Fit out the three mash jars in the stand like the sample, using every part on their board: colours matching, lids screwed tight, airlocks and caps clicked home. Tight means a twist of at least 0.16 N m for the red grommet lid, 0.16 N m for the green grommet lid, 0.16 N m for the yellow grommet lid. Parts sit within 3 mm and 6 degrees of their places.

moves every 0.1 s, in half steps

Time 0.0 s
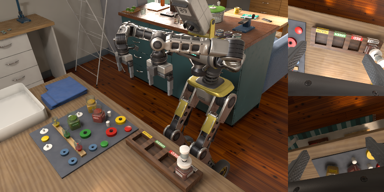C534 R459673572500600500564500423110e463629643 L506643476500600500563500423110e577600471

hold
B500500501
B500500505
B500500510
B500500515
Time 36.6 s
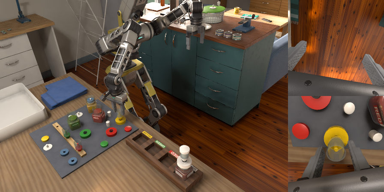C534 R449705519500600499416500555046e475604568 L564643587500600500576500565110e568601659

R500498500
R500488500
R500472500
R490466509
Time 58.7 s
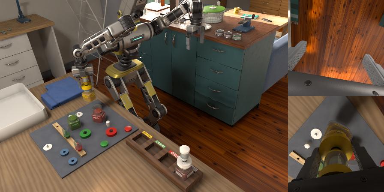C534 R403675546500600501596500529059e468597567 L564643587500600500576500565110e568601659

R504464476500398500500e482458531
R504468471498398499500e477460527
R504472467498398499500e472464523
R505476463499400502500e469466521
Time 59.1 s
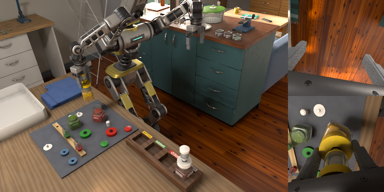C534 R404669540500600501548499588059e463588573 L564643587500600500576500565110e568601659

R506482461499400502500e464468517
R505486459498398499500e460472511
R506490457498398499500e456474505
R506492457500398500500e455476504
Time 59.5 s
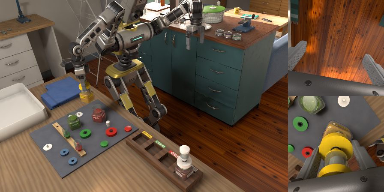C534 R405667532500600500482500598059e455582576 L564643587500600500576500565110e568601659

R507494459500398500500e452480500
R507498459500400500500e451482498
R508498458498400499500e448484494
R506498457498398499500e444488493
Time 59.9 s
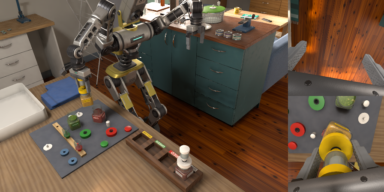C534 R407667521500600500413500549059e444578575 L564643587500600500576500565110e568600659

R506498457500398500500e456498487
R506498457500398500500e471506481
R507500459498398499500e482510477
R506502461498400499500e487514475
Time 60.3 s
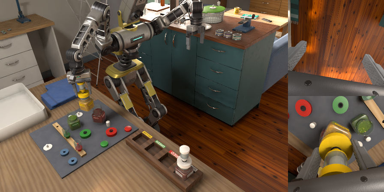C534 R408667513500600500401500483059e437579571 L564643587500600500576500565110e568601659

R506504466500410500500e481512478
R504506471499426502500e479510482
R503502484498458499500e490506489
R502498496500486500500e498502495
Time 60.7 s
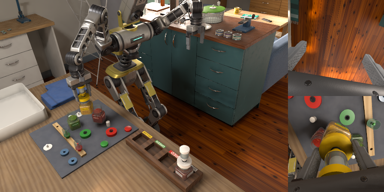C534 R409669507500600499424500435059e434581567 L564643587500600500576500565110e568601659

hold
hold
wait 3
R499496502
hold
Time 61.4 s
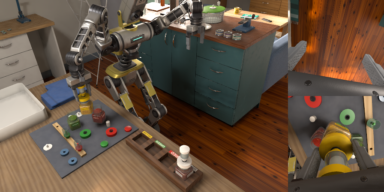C534 R409669507500600500424500435059e434581567 L564643587500600500576500565110e568601659

hold
hold
B504500500
B513500500
R502498501 B525500500
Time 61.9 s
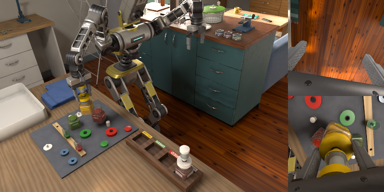C534 R410668506500600499424500435059e435581565 L565643586501600499576500565110e569601657

B538500500
B549500500
B556500500
B560500500
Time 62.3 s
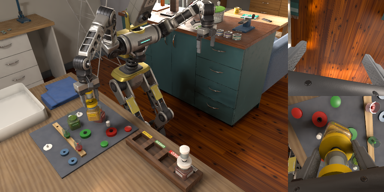C534 R423669490500600499424500435059e448581550 L578643570500600500576500565110e582601642

B561500500
B560500500
B555500500
B546500500
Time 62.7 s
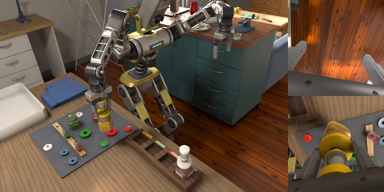C534 R439669472500600500424500435059e465581530 L594643553500600500576500565110e599601622

R499496502 B535500500
B524500500
B511500500
hold
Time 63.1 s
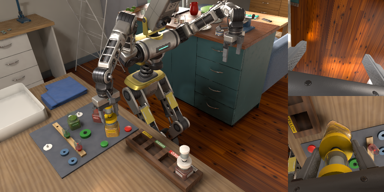C534 R449669461500600500424500435059e473581521 L603644541500600500576500565110e607601613

hold
hold
hold
hold
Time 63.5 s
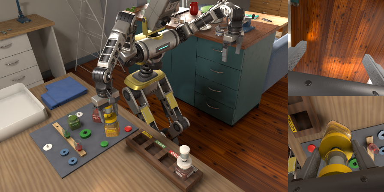C534 R448669462500600500424500435059e473581522 L603643542500600500576500565110e606601613

hold
R520506509500496500500
R547518517500488500500
R576530527500466500500e549500513
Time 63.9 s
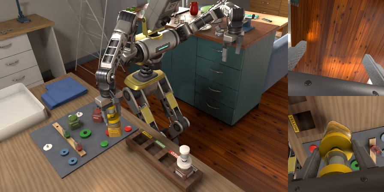C534 R451670463500600500426500433059e475581523 L603643542500600500576500565110e607601613

R595542533500444500500e568506515
R600552536502432501500e570512514
R594556535502432501500e561516510
R567552527500444500500e543518502
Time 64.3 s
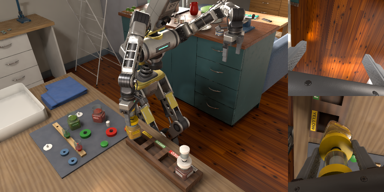C534 R474682471499600500466500406059e490583526 L603643542500600500576500565110e607601613

R538542517501460498500e527518494
R516522507501480498500
R506504501500494500500
hold
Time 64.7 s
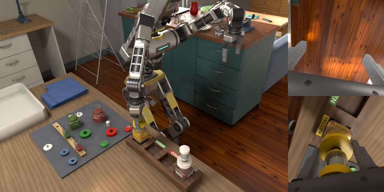C534 R479689473500600500484500401059e493585525 L603643542500600500576500565110e607601613

hold
hold
hold
R497496501
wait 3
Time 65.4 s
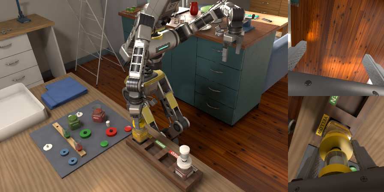C534 R479688473500600500484500401059e493585525 L603643542500600500576500565110e607601613

R500504500500502500500
R497508501500504500500
R499510502
R500510500
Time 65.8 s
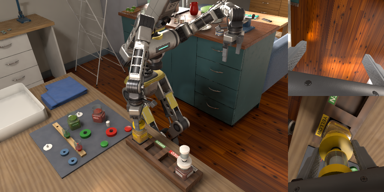C534 R478691473500600500483500402059e493586524 L603643542500600500576500565110e607601613

R500510500
R500508500
hold
hold
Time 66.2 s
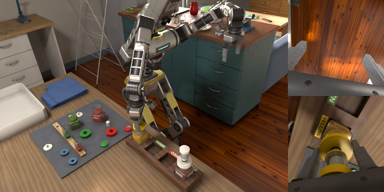C534 R478693473500600500483500402059e493587523 L603643542500600500576500565110e607601613

hold
R500508500500500500504
R499518502
R500520500
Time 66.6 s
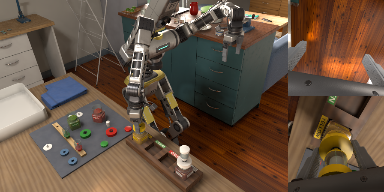C534 R478695473500600500483500402059e493588521 L603643542500600500576500565110e607601613

R500516500
R500508500
R500502500500504500500
R500502500500524500500
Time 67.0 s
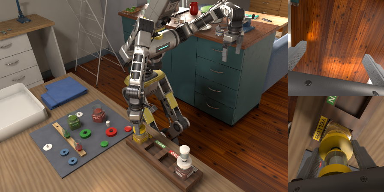C534 R478697473500600500479500402059e493589520 L603643542500600500576500565110e607601613

R500502500500550500500
R499502502502576501500
R499502502502592501500
R499502502500598500500
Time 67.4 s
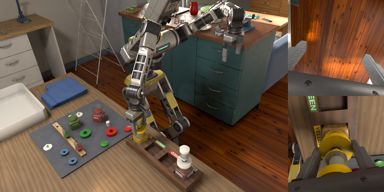C534 R478697473500600500434500424059e499592521 L603643542500600500576500565110e607601613

R500502500500600500500
R500502500502600501500
R500502500502600501500
R500502500500600500500
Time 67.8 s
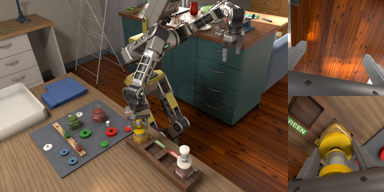C534 R479697473500600500400500500059e508598522 L603643542500600500576500565110e607601613

R497502501500598500500
R497502501500598500500
R498502499500600500500
R498502499499600502500e521524503
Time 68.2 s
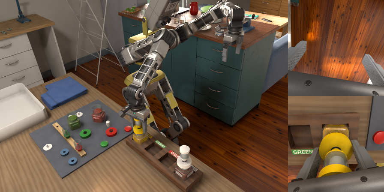C534 R479698473500600500427500568059e514605523 L603643542500600500576500565110e607601613

R498502499499600502500
R498502499500600500500
R498502499500600500500
R497502501500600500500
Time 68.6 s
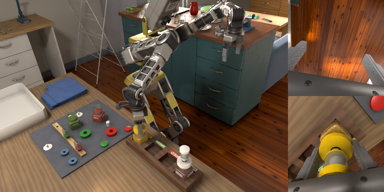C534 R479698473500600500494500600059e518610523 L603643542500600500576500565110e607601613

R497502501499596502500e511520500
R497502501499578502500
R497502501500560500500
R497502501500546500500
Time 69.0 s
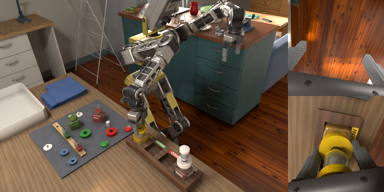C534 R479698473501600500547500588059e520613524 L603643542500600500576500565110e607601613

R497502501501538503500
R497502501501534503500
R497502501499532502500
R497502501499530502500
